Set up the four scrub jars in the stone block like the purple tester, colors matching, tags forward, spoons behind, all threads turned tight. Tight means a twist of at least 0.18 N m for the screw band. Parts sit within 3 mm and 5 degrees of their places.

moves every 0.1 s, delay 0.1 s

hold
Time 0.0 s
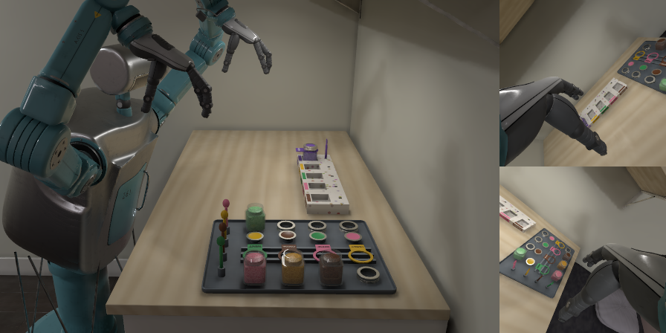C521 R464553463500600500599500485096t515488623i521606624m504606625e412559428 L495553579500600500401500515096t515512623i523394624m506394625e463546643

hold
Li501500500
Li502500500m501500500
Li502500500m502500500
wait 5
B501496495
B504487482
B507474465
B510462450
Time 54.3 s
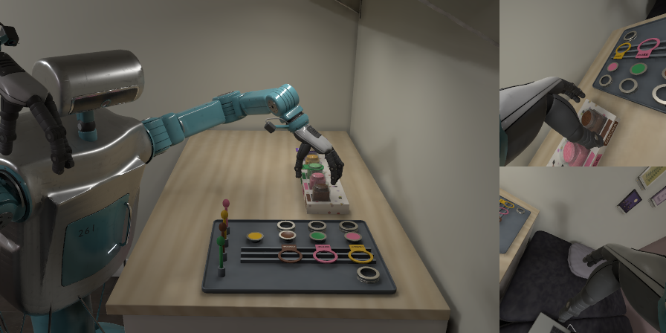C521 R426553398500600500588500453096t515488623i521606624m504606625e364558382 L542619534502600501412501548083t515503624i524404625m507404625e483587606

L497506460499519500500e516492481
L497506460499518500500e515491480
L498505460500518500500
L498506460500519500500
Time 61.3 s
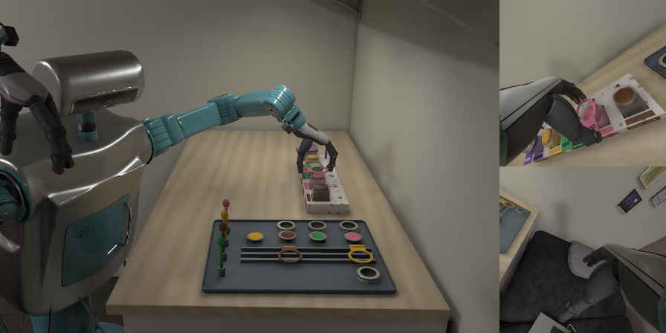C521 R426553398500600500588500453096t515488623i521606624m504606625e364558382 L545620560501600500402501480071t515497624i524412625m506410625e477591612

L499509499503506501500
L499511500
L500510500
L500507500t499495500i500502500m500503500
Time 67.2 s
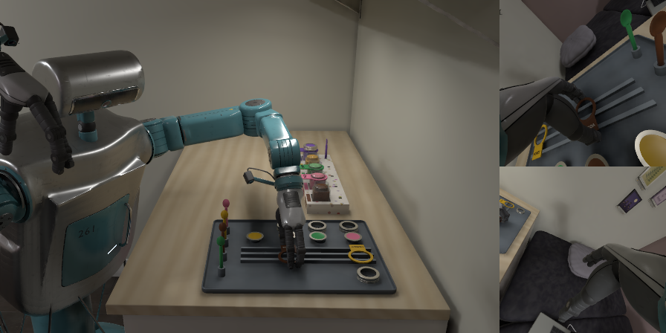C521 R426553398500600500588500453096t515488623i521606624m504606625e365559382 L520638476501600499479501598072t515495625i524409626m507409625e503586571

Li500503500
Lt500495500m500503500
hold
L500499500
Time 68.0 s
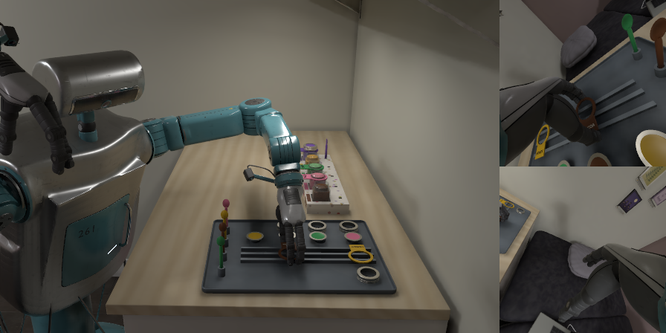C521 R426553398500600500588500453096t515488623i521606624m504606625e365559382 L520635477501600499478501597071t515495624i524410626m506409626e502585573

L510486523499487500500e492491522
L509489524500484500500
L509490524500482500500
L509491524500481500500
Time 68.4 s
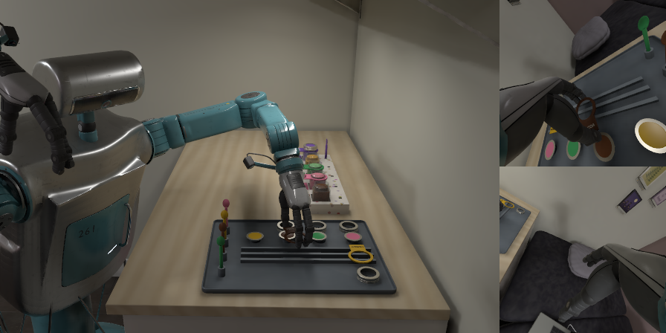C521 R426553398500600500588500453096t515488623i521606624m504606625e365559382 L524630486501600499459502591071t515495624i524410626m506409626e499582581

L509491524500481500500
L509492524501481500500
L510492524501481500500
L510492525500481500500
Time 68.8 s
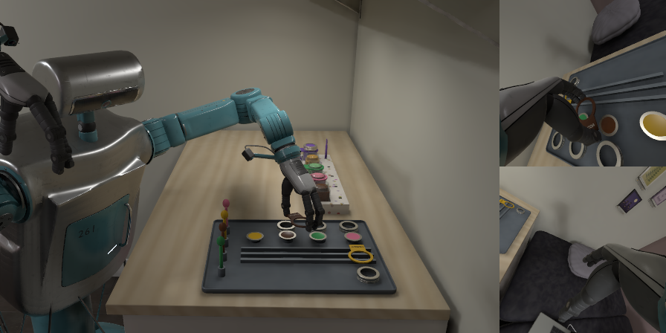C521 R426553398500600500588500453096t515488623i521606624m504606625e365559382 L528626497501600499435502576071t515495624i524410626m506409626e496581588

L510492525500481500500
L509492524500481500500e493496511
L509493524500481500500e494495509
L509493524500482500500
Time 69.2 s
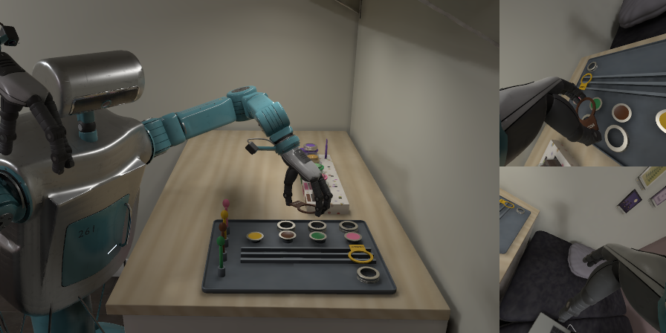C521 R426553398500600500588500453096t515488623i521606624m504606625e365559382 L532622507501600499416502555071t515495624i524410626m506409626e492580593

L510493524501482500500
L510493524501481500500
L509492525500481500500
L509493525500481500500
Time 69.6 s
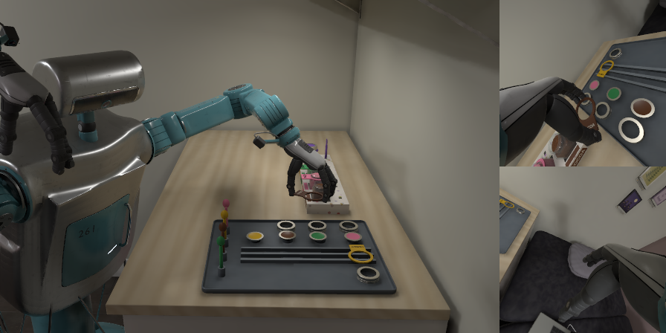C521 R426553398500600500588500453096t515488623i521606624m504606625e365559382 L536619518502600499405502530071t515495624i524410626m506409626e490580596

L510494525500481500500
L510495524501481500500
L510495524501482500500
L510496525500482500500e496496503
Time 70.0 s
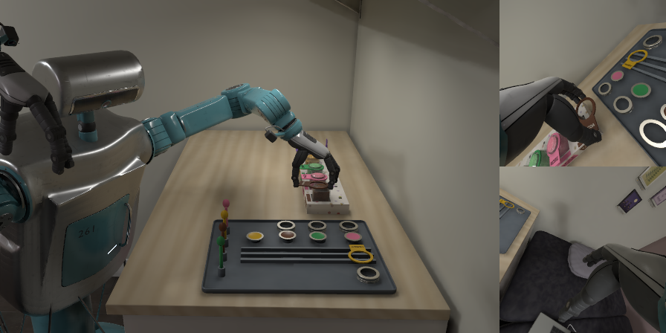C521 R426553398500600500588500453096t515488623i521606624m504606625e365559382 L540617528501600500400501502071t515495624i524410626m506409626e489580598

L510499526500483500500e496500506
L510502526500486500500e496503506
L507508518501491500500
L504511510501496500500t501495500i499503500
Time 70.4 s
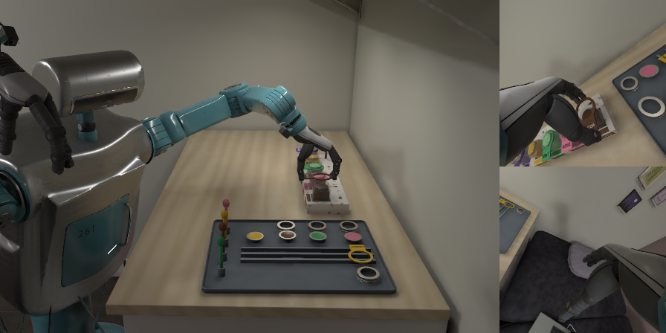C521 R426553398500600500588500453096t515488623i521606624m504606625e365559382 L544617539501600500402501480071t515495624i524410626m506409626e488581600

L501510503500499500500
L500506501
L500503500
hold
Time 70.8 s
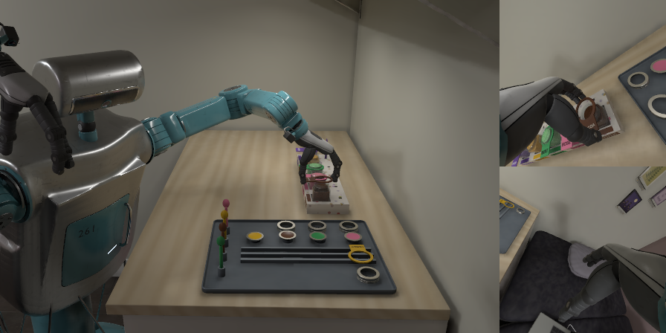C521 R426553398500600500588500453096t515488623i521606624m504606625e365559382 L544620540501600500402501478071t516496624i524410625m506409626e487582601

hold
hold
L499501499503502501500
L498503499505505501500
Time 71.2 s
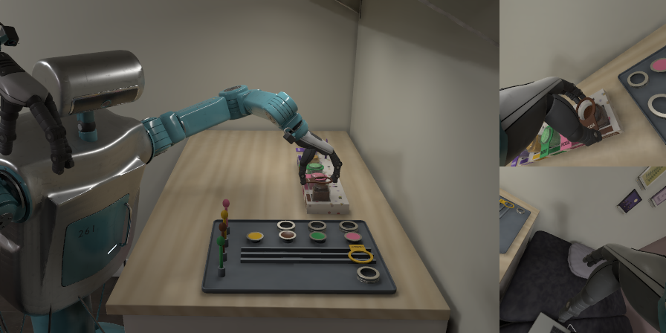C521 R426553398500600500588500453096t515488623i521606624m504606625e365559382 L544621540501600501402501479071t516496624i524410625m506409626e488582600

L498506499504504501500
L499508500
L500510500500501500500
L500510500500501500500
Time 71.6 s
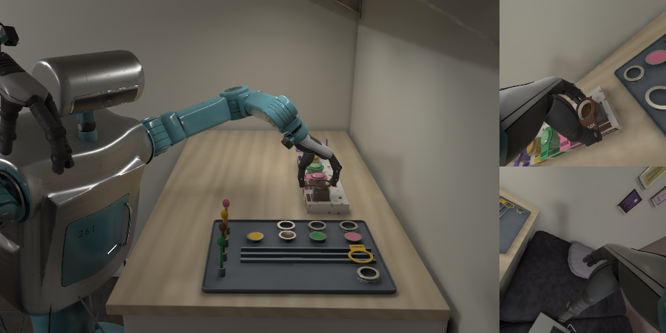C521 R426553398500600500588500453096t515488623i521606624m504606625e365559382 L544624540500600505401501483071t516496624i524410625m506409626e488583600

L500507500
L500504500t500496500i500502500
Lt500499500i500501500m500501500
Lt500501500i500499500m500499500
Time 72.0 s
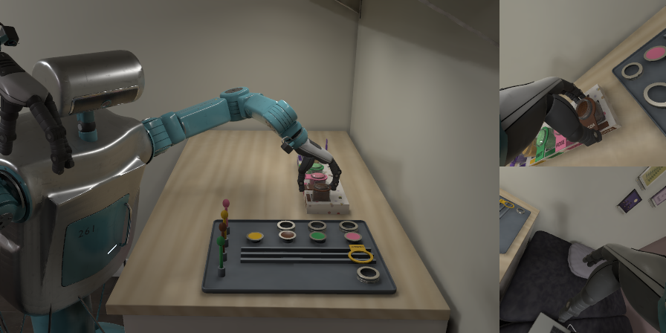C521 R426553398500600500588500453096t515488623i521606624m504606625e365559382 L544626540500600505401501484072t516496624i524410625m506409626e488583600

Lt500501500i500498500m500498500
Lt500502500i500498500m500497500
Lt500502500i500497500m500497500
Lt500505500i500497500m500497500
Lt500504500m500499500
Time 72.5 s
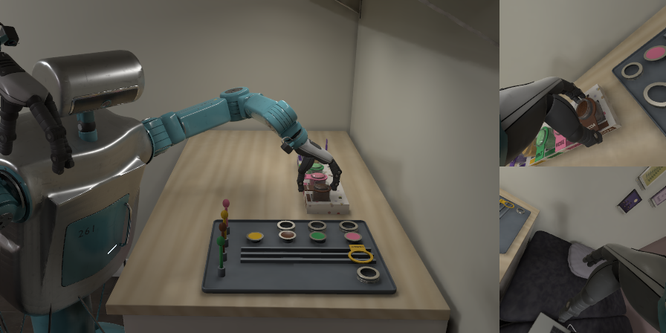C521 R426553398500600500588500453096t515488623i521606624m504606625e365559382 L544626540500600505401501483079t515499624i524406625m506406626e488583600

Lt500502500
hold
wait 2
L500494500
L500488500
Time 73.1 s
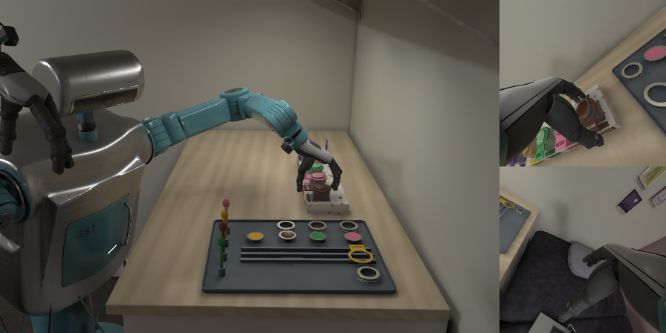C521 R426553398500600500588500453096t515488623i521606624m504606625e365559382 L544625540500600505401501483081t515502624i524405625m507405626e488583600

L499482498
L499481494t500496500i500503500m500502500
L498485484500502500500t500490500i500508500m500508500
L497491472499504500500t500486500i500512500m500512500e508486483
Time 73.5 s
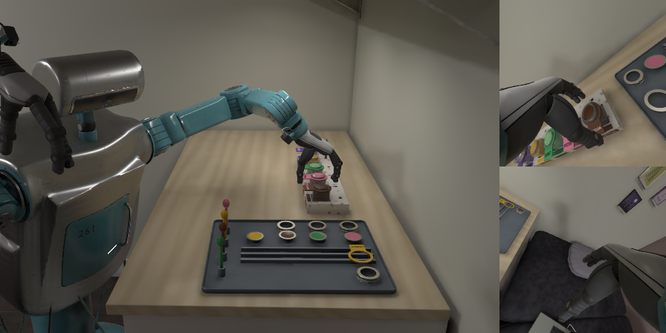C521 R426553398500600500588500453096t515488623i521606624m504606625e365559382 L543618537500600505401501484075t516498624i524409625m506408626e489580598

L495499461499505500500t500494500i500511500m500512500
L495504455499507499500t500495500i500505500m500505500
L494509452498508499500i500501500
L494511451498508500500t500493500i500502500m500502499
